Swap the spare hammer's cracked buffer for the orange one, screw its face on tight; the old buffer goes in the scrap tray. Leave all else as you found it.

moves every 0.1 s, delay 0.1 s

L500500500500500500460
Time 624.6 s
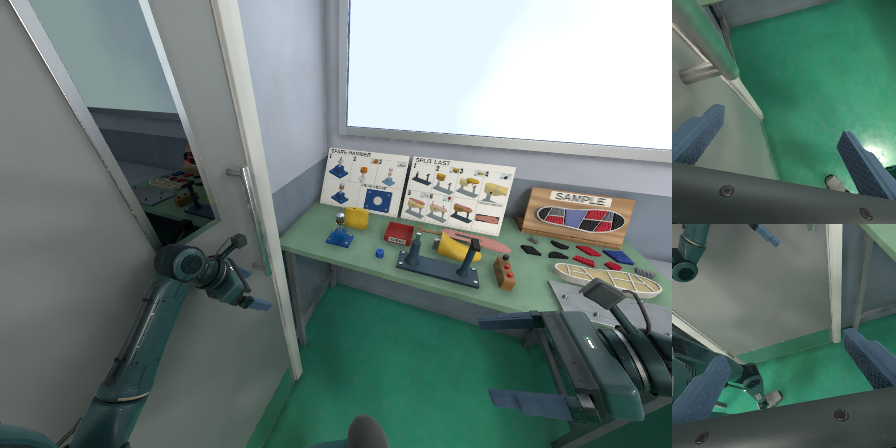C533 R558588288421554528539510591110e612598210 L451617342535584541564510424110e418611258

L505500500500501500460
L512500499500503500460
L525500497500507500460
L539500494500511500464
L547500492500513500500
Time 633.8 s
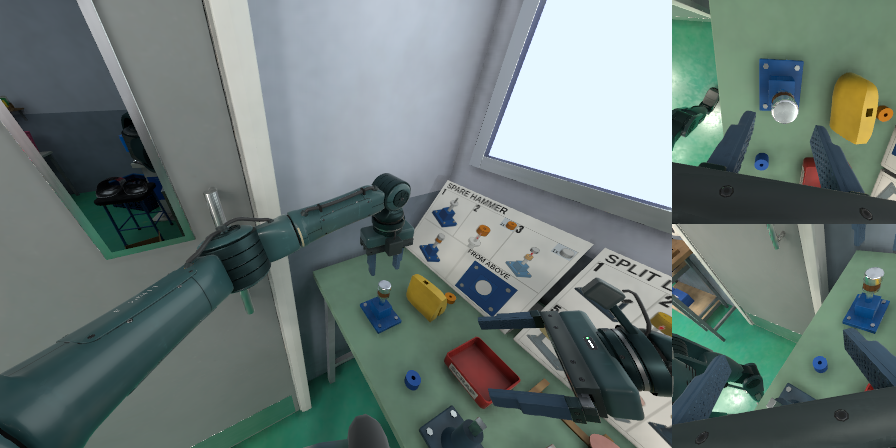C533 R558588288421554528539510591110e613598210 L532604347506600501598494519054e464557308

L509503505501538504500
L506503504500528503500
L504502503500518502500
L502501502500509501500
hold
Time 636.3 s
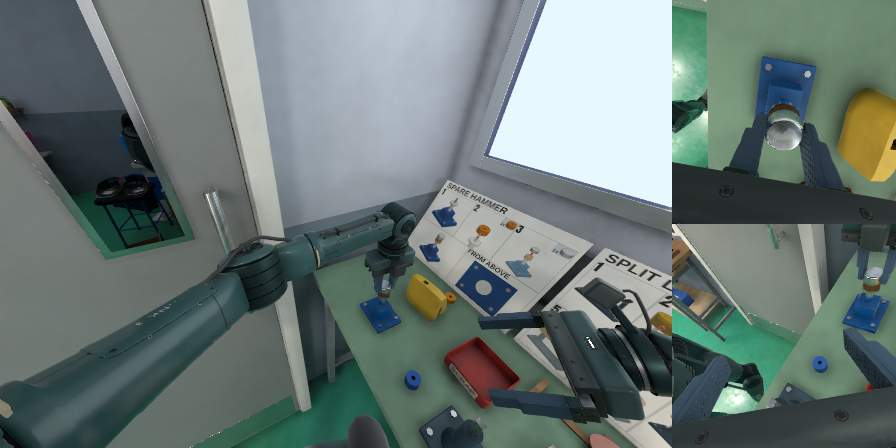C534 R558588288421554528539510591110e613598210 L533620346499600501584500555033e471562305

L500499500500449499500
L500499500500448499500
L500499500500448499500
L500499500501449499500
L500499500501449499500
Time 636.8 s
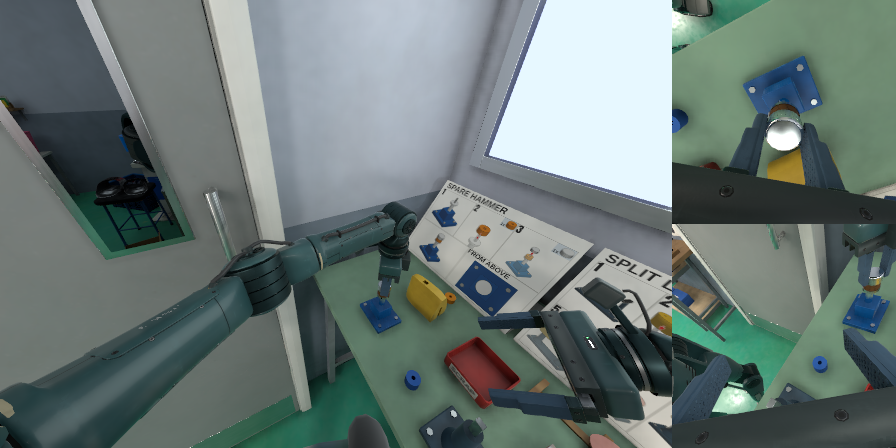C534 R558588288421554528539510591110e612598209 L533620346499600500502500600033e472564303

L500499500501449499500e498502500
L500499499501449499500
L500499499501449499500
L500499499500448499500
L500499499500448499500
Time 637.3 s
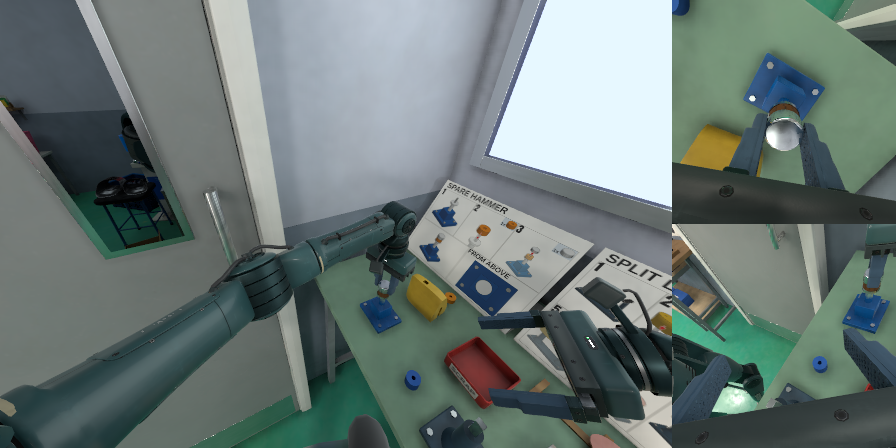C534 R558588288421554528539510591110e613598209 L533619346499600500425500566033e472566303

L500499499500449499500
L500499499500449499500
L500499499500449499500e500502499
L500499499500449499500
L500499499500449499500
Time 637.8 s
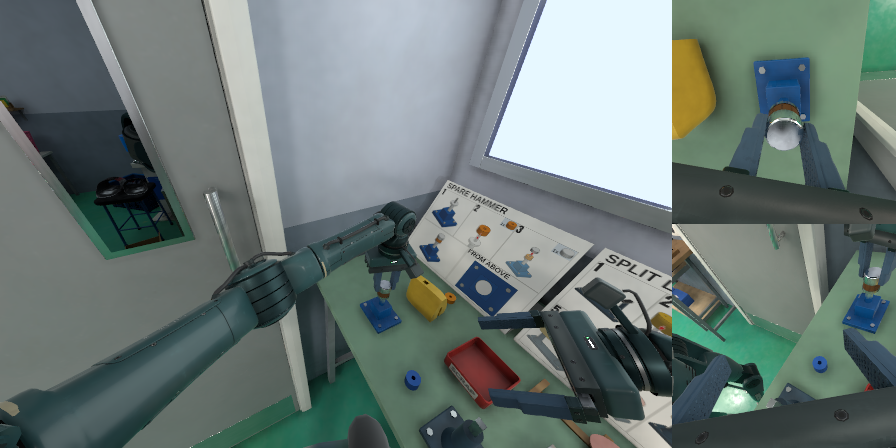C534 R558588288421554528539510591110e612598209 L533620346499600500403499476033e474568302

L500499499500448499500
L500499499500448498500
L500499499500449498500
L500499499500449499500
L500499500500449499500e501504498
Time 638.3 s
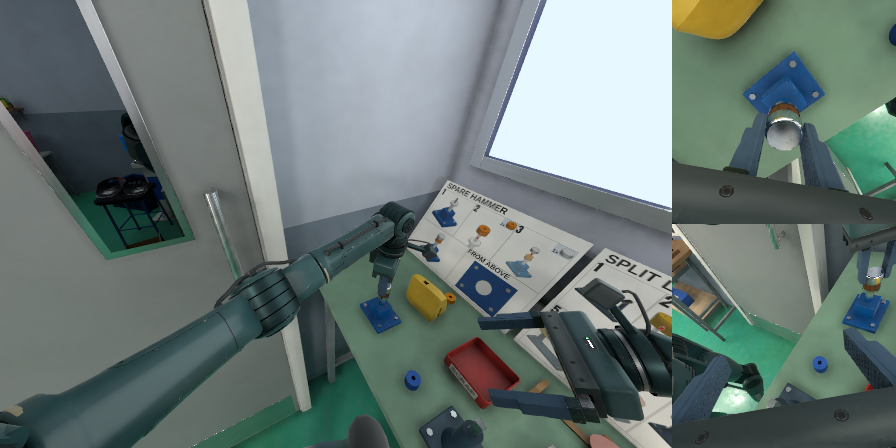C534 R558588288421554528539510591110e612598209 L533620346500600499465499406033e475571300

L500499500500452499500
L500499500500470499500
hold
hold
L500499500500500500500
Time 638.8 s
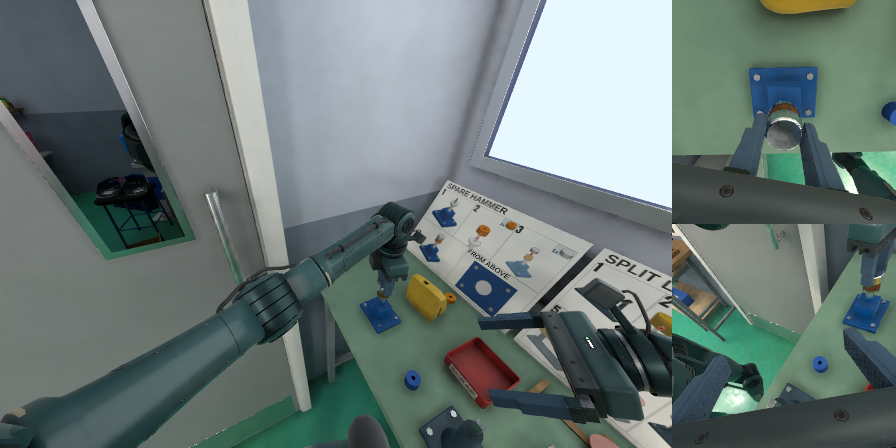C534 R558588288421554528539510591110e612598209 L533620346500600499519499402033e476573299

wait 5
L500498500
hold
hold
L500498500500500500515
L500498500500504500500
L500499499500523500500
L500501499500542500500
L500501500500551500500
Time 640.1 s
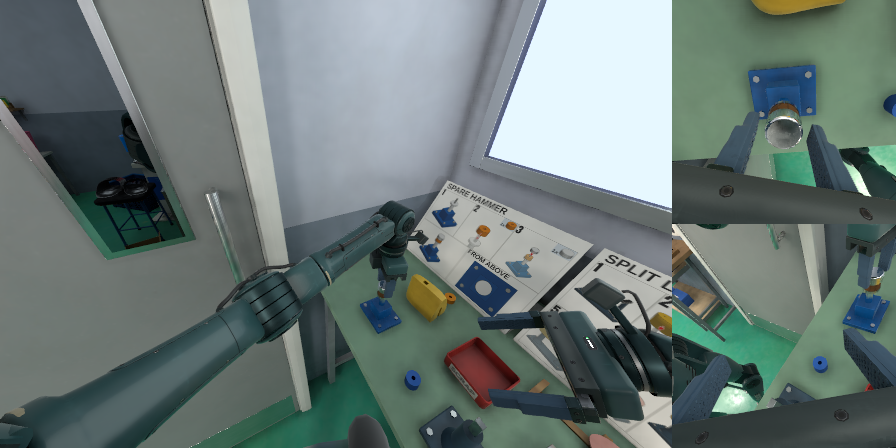C533 R558588288421554528539510591110e612598209 L533619346500600499496499400048e475572299

L500500500500553500500e495494505
L500500500501553500500
L499500500500553500500
L500500500500554501500
L500500500500554501500
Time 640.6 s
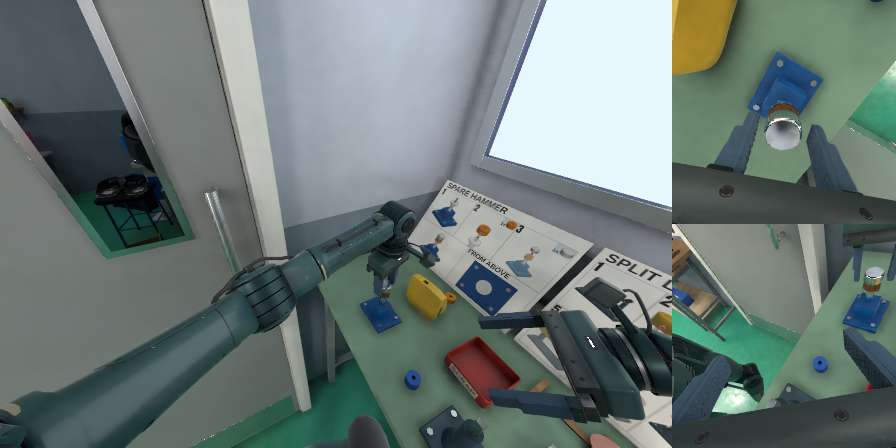C534 R558588288421554528539510591110e613598210 L533619346500600499414500449048e474569301

L500500500500553500500
L500500500500553500500e496493504
L500500500500553500500
L500500500500553500500
L500500500500553500500
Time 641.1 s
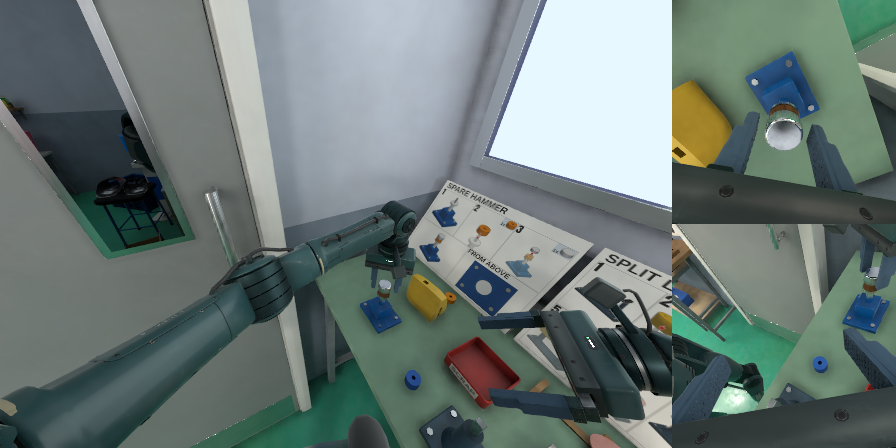C533 R558588288421554528539510591110e613598210 L533619346500600499411500545048e472566303

L500500500501554501500
L500500500501554501500
L500500500500553501500
L500500500500553500500
L501499500500553500500e497493503
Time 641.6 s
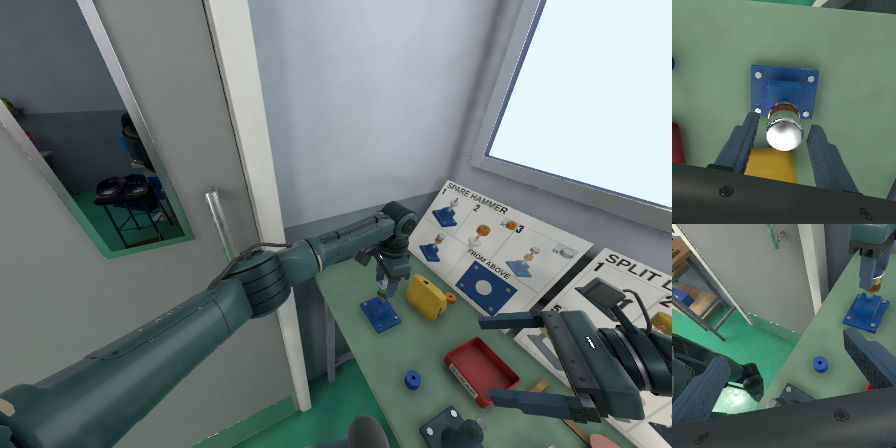C533 R558588288421554528539510591110e613598210 L533619346499600500491500600048e471565304

L500499500500553501500
L500500501500553501500
L500501500500554500500
L500500500500554500500
L499500500500553500500
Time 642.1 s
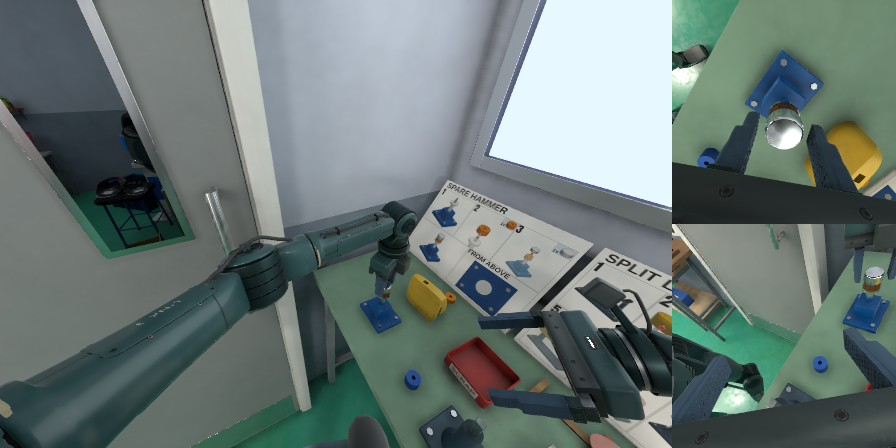C533 R558588288421554528539510591110e613598210 L533619346500600500579500561048e471562305

L500500500500553500500
L500500500500553500500
L500500500501550500475e499494503
L500500500501531500500
L500499500500508500500
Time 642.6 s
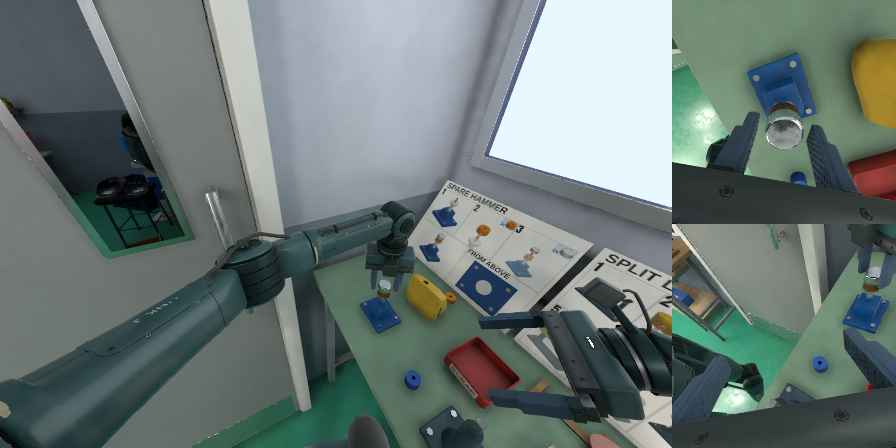C534 R558588288421554528539510591110e612598210 L533619346501600501596500472042e470560306

L500500500500480500500
L500500500500457500500
L500500500500448500500
L500500500500446499500
L500500500500446499500
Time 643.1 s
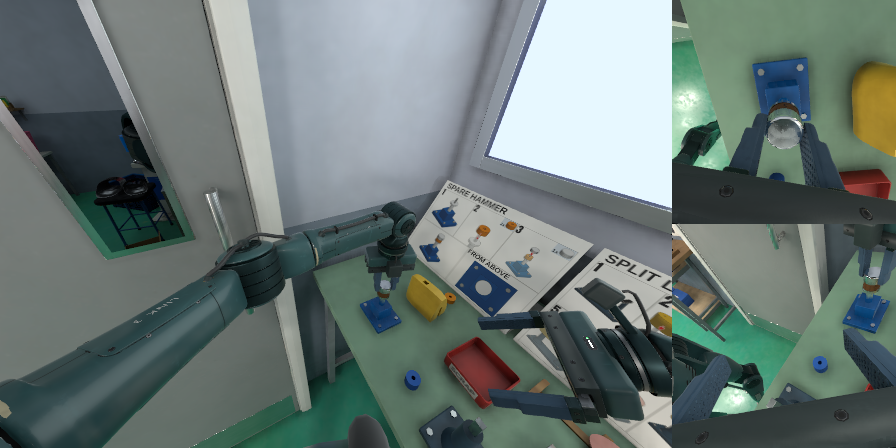C533 R558588288421554528539510591110e612598209 L533619346500600501598500520033e470562305

L500500500500446499500e500501500
L500500500500447499500
L499500500500447499500
L499500500500446499500
L499500500500446499500
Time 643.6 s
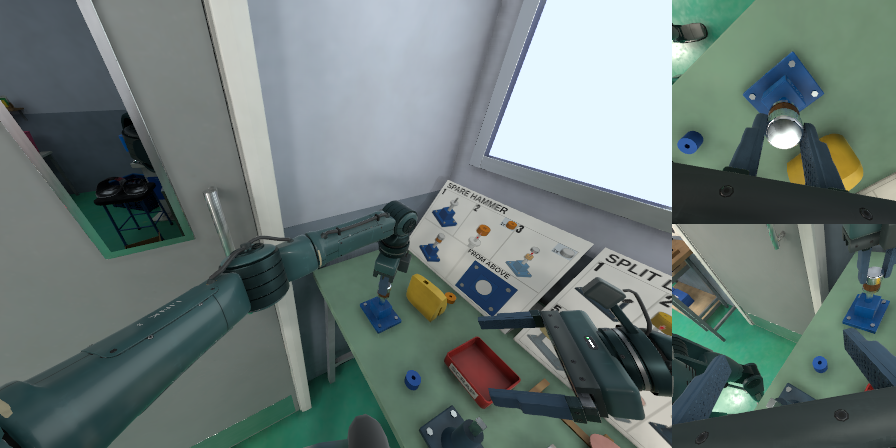C534 R558588288421554528539510591110e612598210 L533619346499600500536500593033e471563304

L499500499500447499500
L499500499500447499500
L499500499500446499500
L499500499500446500500e499502498
L499500499500447500500
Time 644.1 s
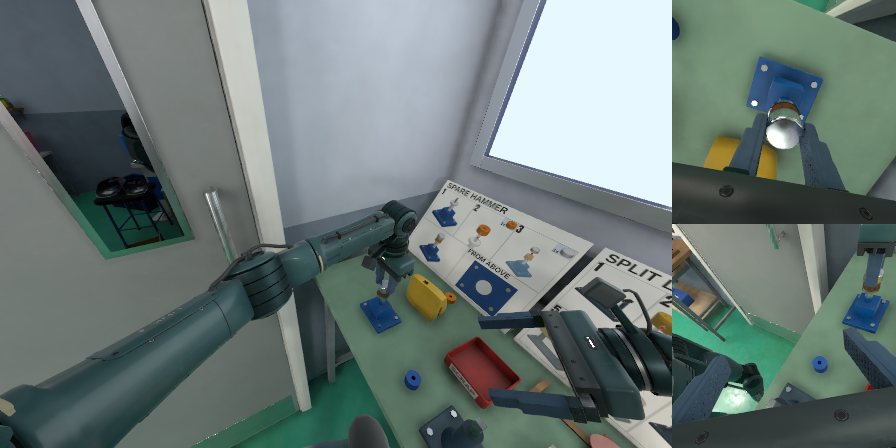C534 R558588288421554528539510591110e612598210 L533619346499600500432499573033e472566303

L499500499499447499500
L499500498499446499500
L500500498499446499500
L500500498500446499500
L500500498500447499500
